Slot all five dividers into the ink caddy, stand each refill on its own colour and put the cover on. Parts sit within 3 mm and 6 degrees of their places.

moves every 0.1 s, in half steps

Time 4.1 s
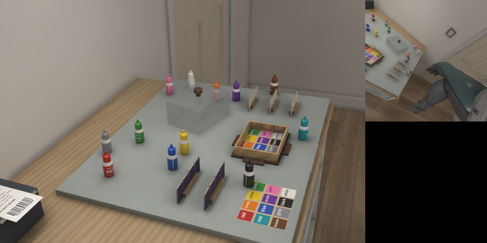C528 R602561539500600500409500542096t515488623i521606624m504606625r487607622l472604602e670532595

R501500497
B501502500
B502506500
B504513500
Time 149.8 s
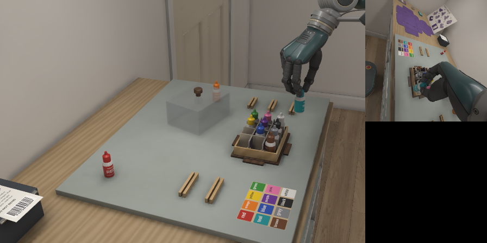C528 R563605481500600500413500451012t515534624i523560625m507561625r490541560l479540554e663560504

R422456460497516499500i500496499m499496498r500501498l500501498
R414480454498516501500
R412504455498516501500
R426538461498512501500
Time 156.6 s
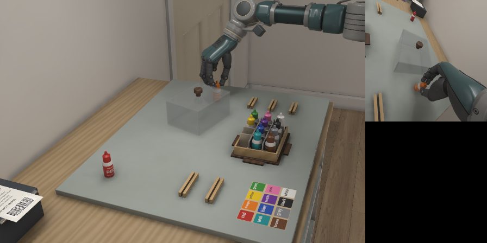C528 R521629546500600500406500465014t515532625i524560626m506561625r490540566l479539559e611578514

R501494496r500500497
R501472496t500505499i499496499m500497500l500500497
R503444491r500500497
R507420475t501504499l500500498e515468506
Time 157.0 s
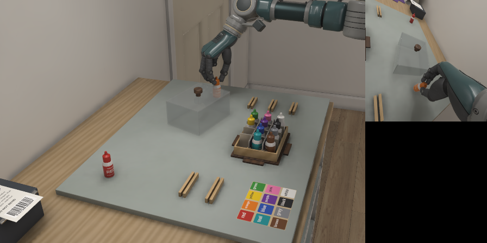C528 R521624545500600500406500465012t515533624i524560626m506561625r490540563l479539557e611577514

R510410459502498499500r500501498
R512414439t501505499m500498499l500501499
R515428424500500500500r499501499l500501499
R517442410498500501500r499501499
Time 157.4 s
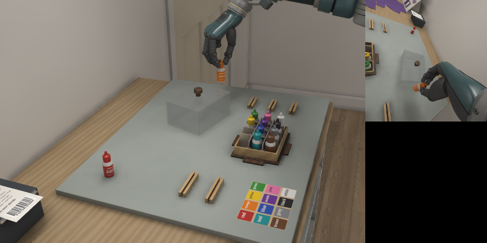C528 R523607534500600501407500464012t515533624i524560626m506560625r490541561l478540555e619570515

R519456401t501506498r500500498l500500499
R519470397498500501500t501507498i500496499m500498499r500500498l501500499
R520480395m500497499r500501498l501500498
R520488393498500501500
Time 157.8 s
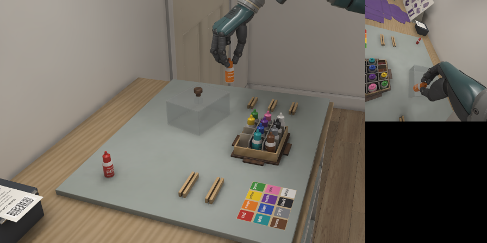C528 R527600513500600500407500464011t515534624i524560626m506560625r490542559l479541554e627568515

R520494393r500501499
R520504395498500501500r500500499e525490498
R521518396
R518538406498500501500i499496499
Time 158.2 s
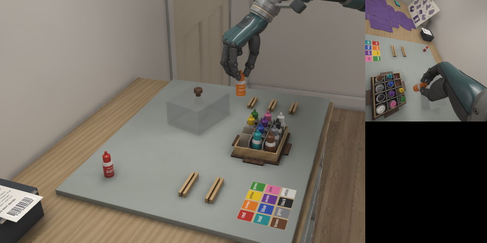C528 R531601491499600500406499465011t515534624i524559626m506560625r490542558l479541553e632567514

R516558421t500505499
R511568448i499497499
R505564471t500504499r500500501l500500501
R503538489m500498499r500500502
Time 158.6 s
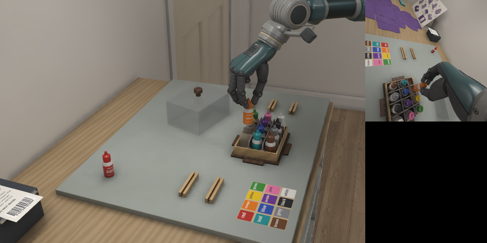C528 R533614479499600499406499465011t515533624i524559626m506560625r490542558l479541553e633570514

R503514495l500500502
R501500497t501505499
hold
hold
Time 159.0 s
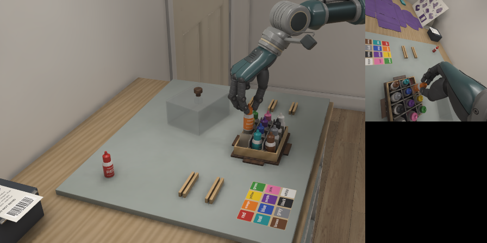C528 R533616479499600499407499465012t515533625i524559626m506560625r490542560l478541554e633570514

R499502496502498499500
R499506496506498500500
R499516498
R501524497
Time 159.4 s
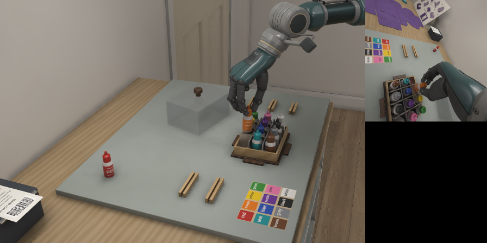C528 R533618479499600501407499464012t515533625i524559626m506560625r490542560l478541555e633570514

R501532497t501504499i500498500r500499501
R501536497
R501532497
R501528497i499498499m500499500l501499501
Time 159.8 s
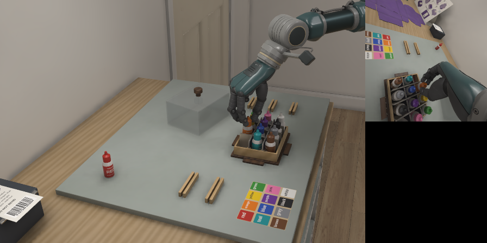C528 R533625479499600501407500464012t515533625i524559626m506560625r490541561l478541555e633572514

R501518497t500503499r500500501
R501512497t500502499r500500502l500499502
R499506498
Rt500504499l500500501
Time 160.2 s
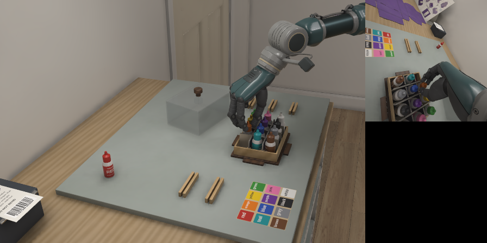C528 R533628479499600502407499464012t515533624i524559626m506560625r490541562l478539556e633573514

R501500497t500506499
Rm500498499r500500499l501501499
Rt500504499m500499499
R501500497500502500500t500501500i500499500m500499500l500500499
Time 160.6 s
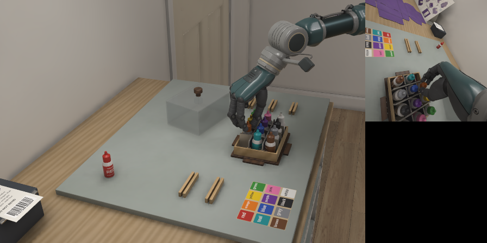C528 R533628479499600502407499464012t515533624i524559626m506560625r490541562l479540556e633573514

Rt500499500i500501500m500501500r500500501l500499501
R501500497500502500500t500498500m500501500r500500501
Rt500497500i500502500m500502500l500500501
R499498498t500497500i500503500m500503500
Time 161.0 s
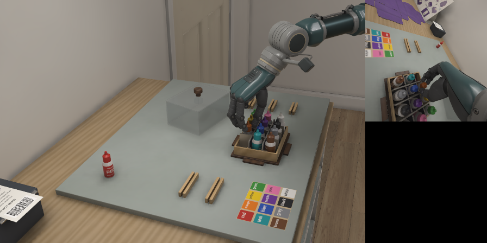C528 R533628479499600501406499465016t515531625i524561626m506562625r490541563l478539557e633573514

R499494498t500494500i500507500m500506500
R501484496t500493500i500509500m500508500r500500502l500500501
R501474496m500507500l500500502
R501462497
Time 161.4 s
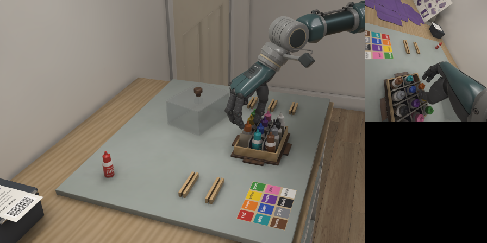C528 R533624479499600501406499465031t515524625i524570626m506570625r490541564l478539558e633572514

R497458497r500499501
R475462489r500499501
R446472482l501500501
R421484475e413510505
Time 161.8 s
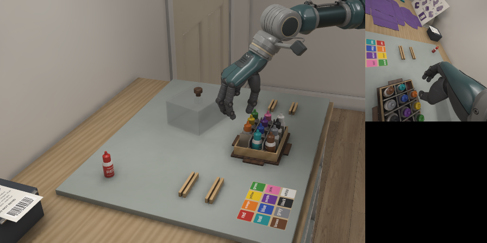C528 R525617477499600501406499465033t515523625i524571626m506571625r490540565l479539559e626573515

R407492471r500500501
R403494468
R404496470500500500500
R404494470
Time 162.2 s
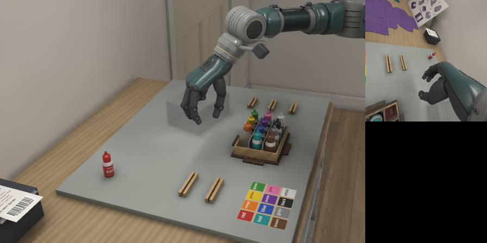C528 R504616471500600501406500465033t515523625i524571626m506571625r490540566l479540560e604575513

R404496470500500500500
R402496469
R402496469
R403496468e411494458
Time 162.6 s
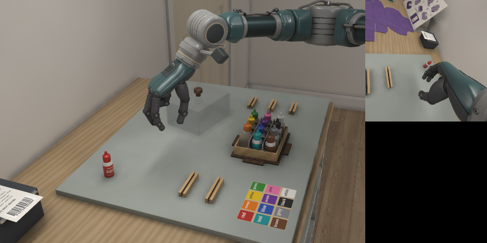C528 R483616465500600501406501465033t515523625i524571626m506571625r490540566l479540560e583577506

R404496470
R402494471501498502500
R402496471
R404504470498500501500
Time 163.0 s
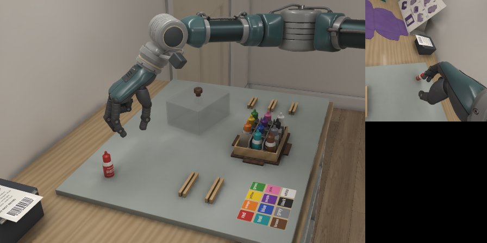C528 R462615460500600500407501464033t515523625i524571626m506571625r490540566l479540560e564575494

R411514472
R434532479501500502500
R460542488
R484532495
